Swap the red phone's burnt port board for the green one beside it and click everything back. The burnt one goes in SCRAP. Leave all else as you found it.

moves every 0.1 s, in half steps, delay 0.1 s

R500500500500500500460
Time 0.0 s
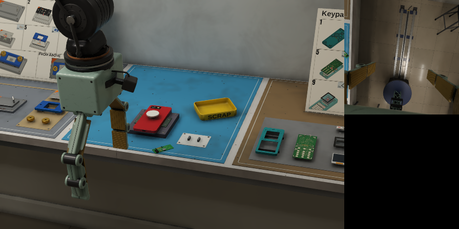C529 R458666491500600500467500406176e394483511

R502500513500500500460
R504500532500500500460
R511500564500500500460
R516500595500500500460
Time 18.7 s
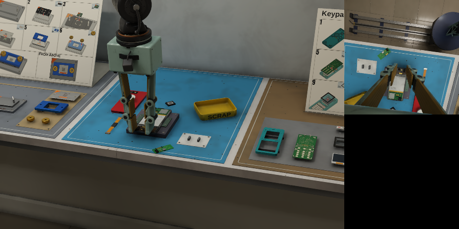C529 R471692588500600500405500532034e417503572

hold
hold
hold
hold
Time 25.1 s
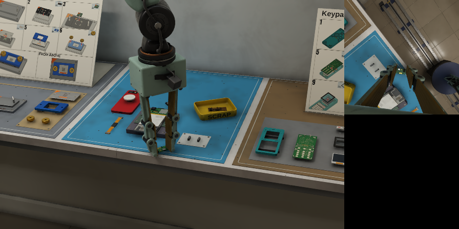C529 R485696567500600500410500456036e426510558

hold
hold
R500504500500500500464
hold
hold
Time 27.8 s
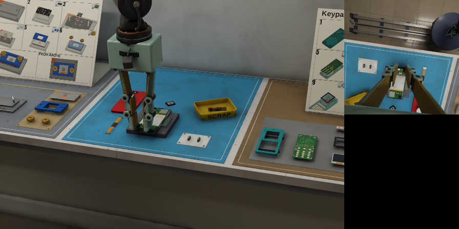C529 R471690588500600500405500532026e416502572

R500506500
R500506500
R500508500
hold
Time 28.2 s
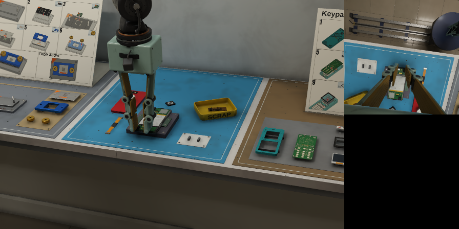C529 R471691588500600500405500532026e417503572

hold
R500500500
R500500500500500500510
R500498500500500500505
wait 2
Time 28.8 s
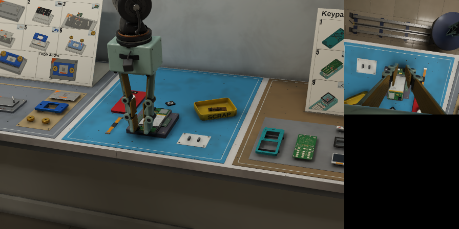C529 R471692588500600500405500532028e417503572

hold
hold
R498488501500500500488
R492478506
R476478521
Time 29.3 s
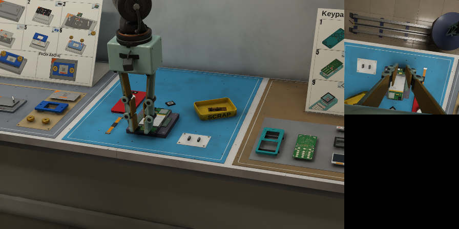C529 R471691588500600500405500532023e416503572

R457488537
R439496553
R430500557
R436508555
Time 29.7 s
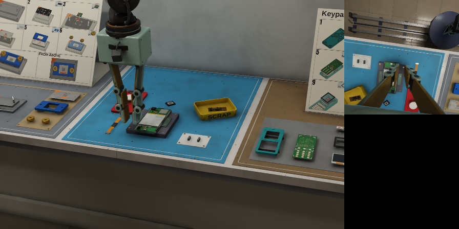C529 R463687595501600500405501532020e410498577

R448512544
R469522528
R487528510
R498520501
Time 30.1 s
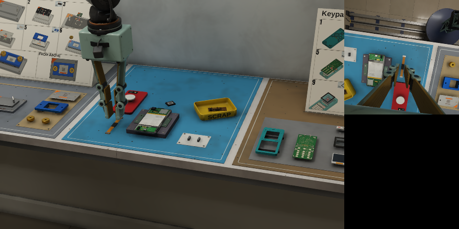C529 R451690605501600499405501532020e406498586

hold
hold
hold
R500514500
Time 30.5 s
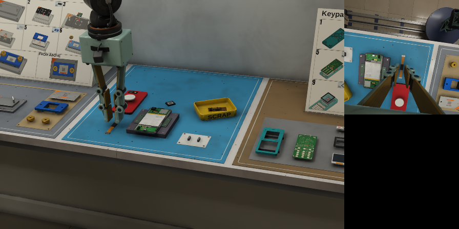C529 R451693605500600500405500532020e408500586

R500524500
R500524500
R500514500
R500508500
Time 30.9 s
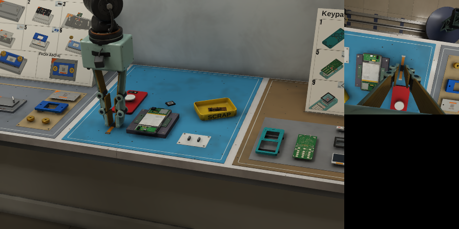C529 R451696605500600500405500532020e411503587

hold
R500506500500500500490
R500506500500500500490
R500506500500500500490
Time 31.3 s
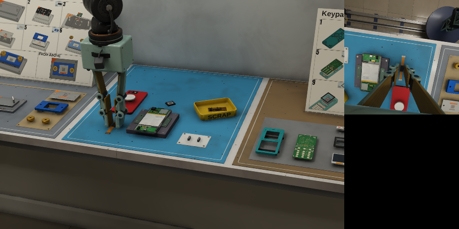C529 R451697605500600500405500532016e411503587

R498504501500500500488
hold
hold
hold
R500504500
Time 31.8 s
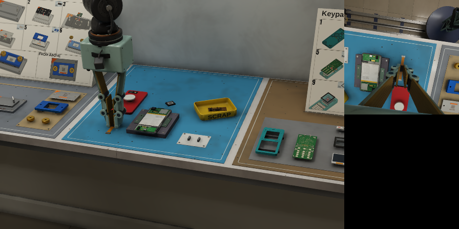C529 R451697605500600500405500532010e411503587

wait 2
R502484499
R507464500
R533454498
R566460498
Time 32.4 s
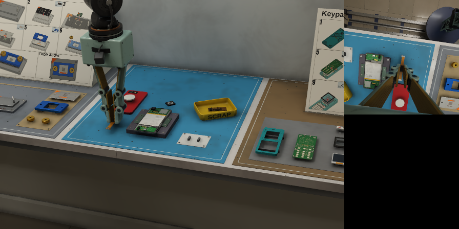C529 R453692605501600500405500532010e409500586

R594478495
R605494494
R586510496
R555516497
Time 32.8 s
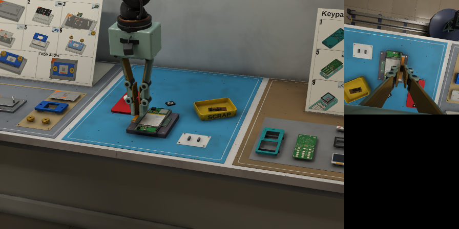C529 R472688604498600500405498532010e413503582

R524512499
R506504498
hold
hold
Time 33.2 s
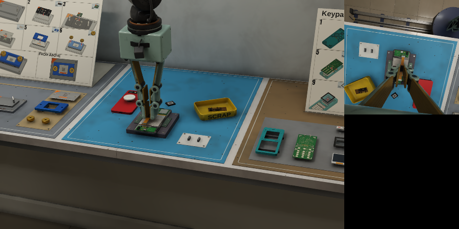C529 R477690603500600500405500532010e417506581

R500504503
R500506503
R500508500
R499508498
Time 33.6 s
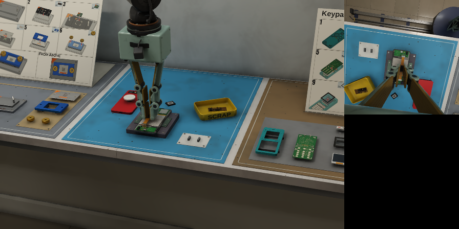C529 R477691604500600500405500532010e417507582

R500506500
R500506500
hold
hold
hold
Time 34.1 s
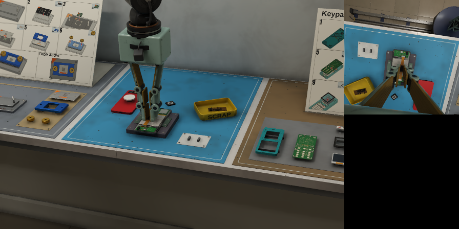C529 R477692604500600500405500532010e418507582

R500502500500500500510
R500502500500500500507
hold
hold
hold
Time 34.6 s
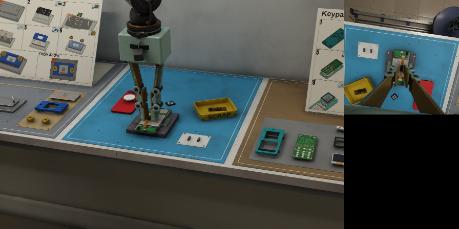C529 R477692604500600500405500532017e418507582

hold
R500500500
R500492500
R500488500
R500490500
hold
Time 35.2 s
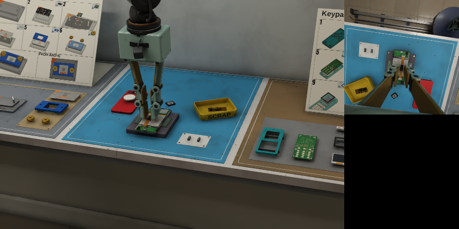C529 R477690603500600500405500532018e417506581

R500500500500500500482
hold
hold
hold
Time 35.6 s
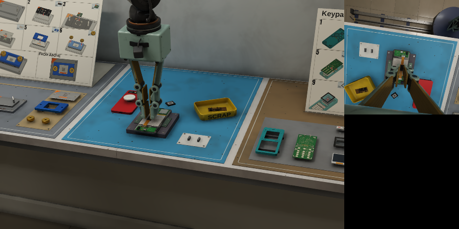C529 R477690603500600500405500532005e417506581

hold
R500506500
R500512500
R500514500
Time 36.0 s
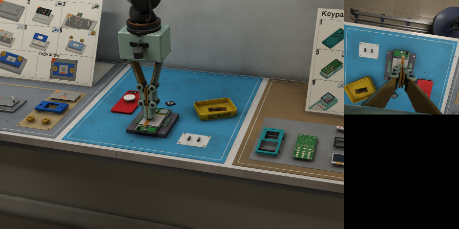C529 R477691603500600500405500532000e417506581

R500512500
R500514500
R500518500
R500520500
R500518500
